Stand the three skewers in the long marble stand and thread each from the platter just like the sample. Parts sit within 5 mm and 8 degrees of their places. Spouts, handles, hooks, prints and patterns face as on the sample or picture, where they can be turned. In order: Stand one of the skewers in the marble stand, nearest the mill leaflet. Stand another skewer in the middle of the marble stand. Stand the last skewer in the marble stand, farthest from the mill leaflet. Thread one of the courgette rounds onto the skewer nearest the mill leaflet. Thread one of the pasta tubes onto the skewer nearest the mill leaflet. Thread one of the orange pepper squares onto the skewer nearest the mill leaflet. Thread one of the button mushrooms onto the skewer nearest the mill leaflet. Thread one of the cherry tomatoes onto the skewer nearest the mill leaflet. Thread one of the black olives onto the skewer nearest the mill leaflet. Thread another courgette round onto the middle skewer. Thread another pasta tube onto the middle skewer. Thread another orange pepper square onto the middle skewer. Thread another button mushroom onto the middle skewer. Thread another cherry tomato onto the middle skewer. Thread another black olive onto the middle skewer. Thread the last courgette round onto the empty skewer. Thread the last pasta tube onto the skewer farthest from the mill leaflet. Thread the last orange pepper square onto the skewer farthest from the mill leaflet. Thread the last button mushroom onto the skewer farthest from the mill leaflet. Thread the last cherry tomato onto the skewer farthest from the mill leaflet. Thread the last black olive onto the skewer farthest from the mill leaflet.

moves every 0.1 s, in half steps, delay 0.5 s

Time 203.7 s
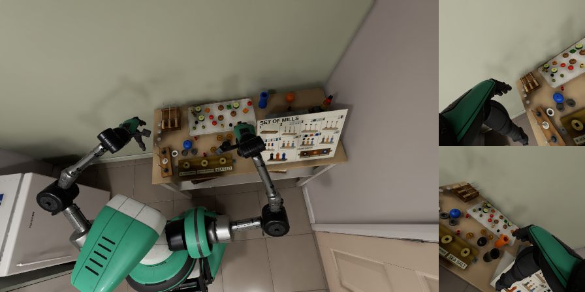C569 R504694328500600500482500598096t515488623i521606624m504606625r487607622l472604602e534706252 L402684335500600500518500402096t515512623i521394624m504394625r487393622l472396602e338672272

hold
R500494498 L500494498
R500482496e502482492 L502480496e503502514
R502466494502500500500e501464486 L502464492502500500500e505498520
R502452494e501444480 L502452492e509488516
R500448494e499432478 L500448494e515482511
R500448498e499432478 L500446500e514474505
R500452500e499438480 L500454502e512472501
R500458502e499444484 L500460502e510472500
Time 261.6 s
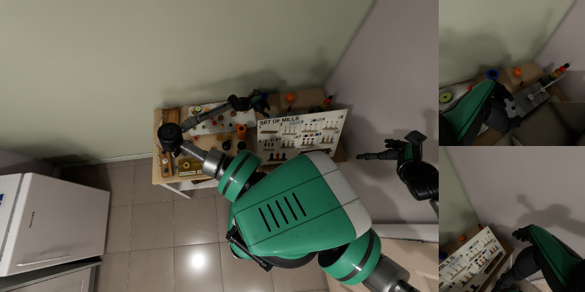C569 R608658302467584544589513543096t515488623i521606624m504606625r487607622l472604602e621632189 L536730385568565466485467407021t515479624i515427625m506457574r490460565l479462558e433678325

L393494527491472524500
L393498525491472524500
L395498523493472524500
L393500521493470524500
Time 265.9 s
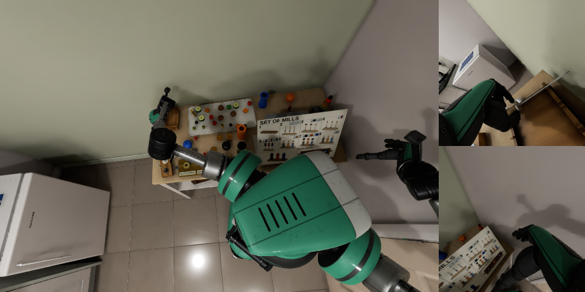C569 R608659302467584544589513543096t515488623i521606624m504606625r487607622l472604602e621632189 L389754389499600495600501502011t515472624i515434625m506457574r490460566l479461559e432667317

hold
Lt500495500i501506500
Lt500496500i501506500
Lt500496500i501506500
L500496500t499500500i500502499
L502484498t500495499i500505498m500500499l501500499
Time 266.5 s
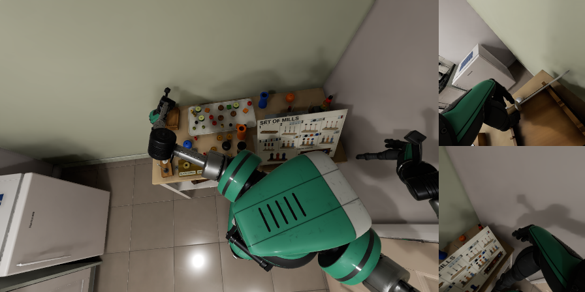C569 R608659302467584544589513543096t515488623i521606624m504606625r487607622l472604602e621632189 L389754389499600495600501502010t515471624i515435626m506457574r491460566l478461560e432667317

L504470490t501491497i501509497m500500497r499500497l501500497
L515460471508498500500t501488496i502511496
L528458455518496501500m500500497r500500497l501500497
L541472442528494503500t501488496i502512496m500500497r500500497l501500498
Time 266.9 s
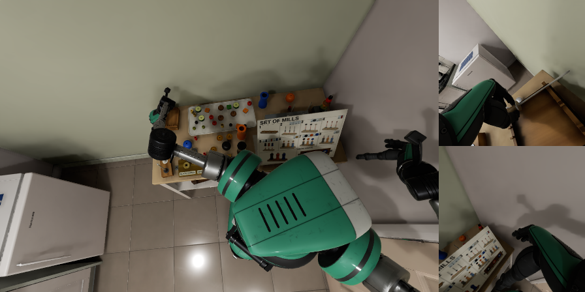C569 R608659302467584544589513543096t515488623i521606624m504606625r487607622l472604602e621632189 L389754389499600495600501502003t515467625i516442626m506457574r491460566l478461560e431667317

L553492436534492502500m500500497l500500498
L559510431536492500500m500500497r500500497l500500498
L559520433536494500500e504488418
L552540446528494499500t501489497m500500497r500499497l500499498e497508442
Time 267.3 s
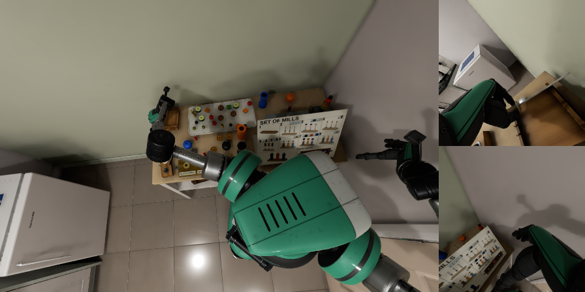C569 R608659302467584543589513543096t515488623i521606624m504606625r487607622l472604602e621632189 L390749386499600498600501502002t515466624i516443625m506456572r490460564l479461557e431663312

L542554458518496499500
L527554475510498500500m500500497r500499498l500499498
L513540487
L504522496t502488496i502511496m500499497r500499498l500499498
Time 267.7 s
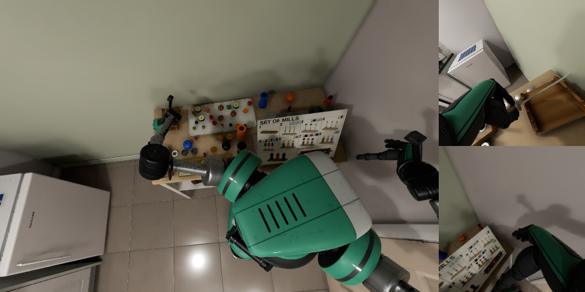C569 R608659302467584544589513543096t515488623i521606624m504606625r487607622l472604602e621632189 L402746372496597524600502508001t515466624i516443626m506456568r490460560l479461555e432654290

hold
hold
L500498500i501511496r499498499
hold
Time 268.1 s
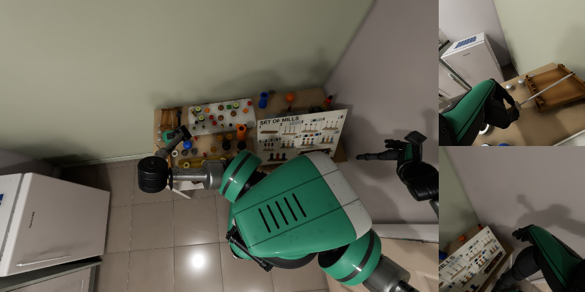C569 R608659302467584544589513543096t515488623i521606624m504606625r487607622l472604602e621631189 L409755365495593536599501511002t515466624i516443625m506456566r490459558l479460553e431657286

hold
L504500502500494500500
L506502502500488498500
L510506504498482498500
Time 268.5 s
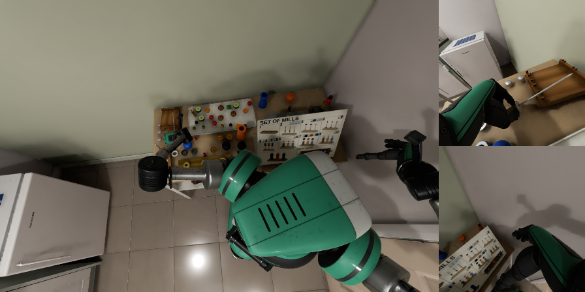C569 R608659302467584544589513543096t515488623i521606624m504606625r487607622l472604602e621631189 L410758365495593536599501511002t515466624i517443626m506455563r490458556l478459551e430659287

L510508506498478498500
L508512506498484498500
L502516502
L500510500500498500500
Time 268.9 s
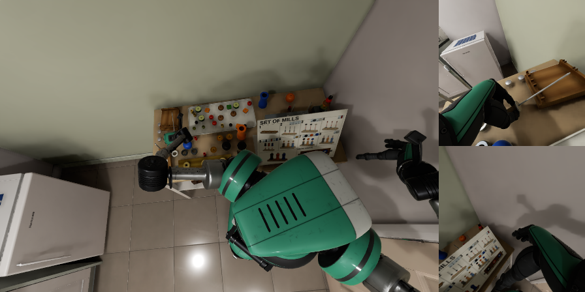C569 R608659302467584544589513543096t515488623i521606624m504606625r487607622l472604602e621631189 L410758365494593536599501514002t515466624i516443625m506455563r490457556l478459551e430659288

hold
hold
L502500500
Lt501491498i502508498
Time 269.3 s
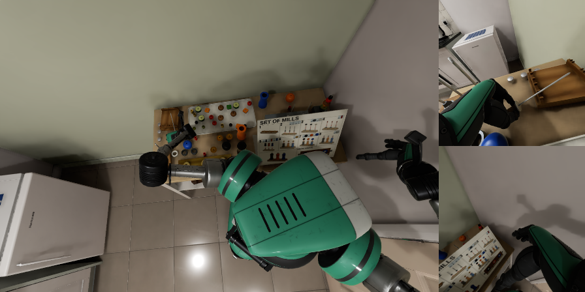C569 R608659302467584544589513543096t515488623i521606624m504606625r487607622l472604602e621631188 L412760366491594534597500525002t515466624i516443625m506455563r490457556l478459551e429662292

L500500500t500497499i500503499
Lt500501500i500499500
L498498500494500498500t500502500
L498498502486500497500t500502500i500498500
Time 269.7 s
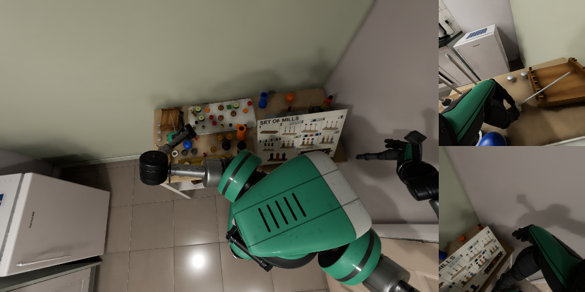C569 R608659302467584544589513543096t515488623i521606624m504606625r487607622l472604602e621631189 L412761366491594534597500526002t515466624i516443625m506455563r490457556l478459551e429662293

L498498504476502495500t500502500i499498500
L498498506470502493500t500505500i499493500m500500502r500501501l500501501
L498498508466502494500t500504500r500501502
L500498508466502494500t500502500m500501507r500502506l500501504
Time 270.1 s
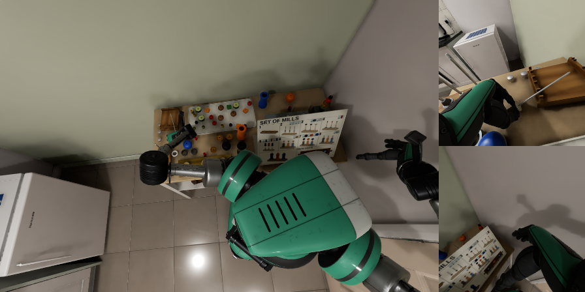C569 R608659302467584544589513543096t515488623i521606624m504606625r487607622l472604602e621631189 L412762366491594534597500526004t515467624i516442626m506455563r490457556l478459551e429662293

L500498508466502492500i500498500m500501504r500501504
L498500506466502492500m500501507r500501507l501501506
L498500506466502494500m500500505r500501505
L500500506468502493500m500500505r500501504l501501504
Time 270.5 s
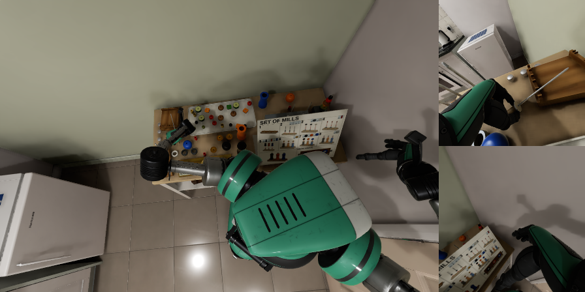C569 R608659302467584544589513543096t515488623i521606624m504606625r487607622l472604602e621631189 L412761366495598519597500525008t515470624i515439626m506455563r490457556l478459551e429662298

L500500506474502493500
L500500504482502495500r500500501
L500498502490500498500
hold
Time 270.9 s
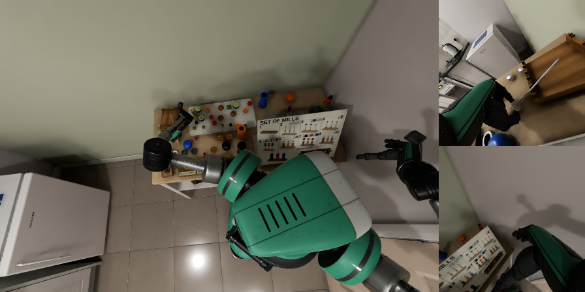C569 R608659302467584544589513543096t515488623i521606624m504606625r487607622l472604602e621632188 L412761366502600490597501524012t515473624i515434626m507457571r490459563l478460557e430665309

hold
hold
hold
L500500498500496500500t500495500i500506500
